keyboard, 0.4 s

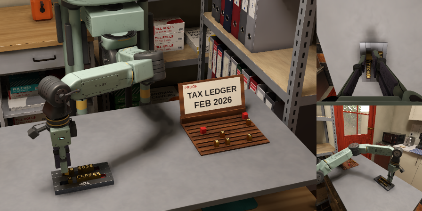R -275 914 1199, 0 100 0, -29 0 96, 16. Base. Camera 998, 0 51 86, 100 0 0

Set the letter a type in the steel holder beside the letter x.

> a4 f12 s4 x4
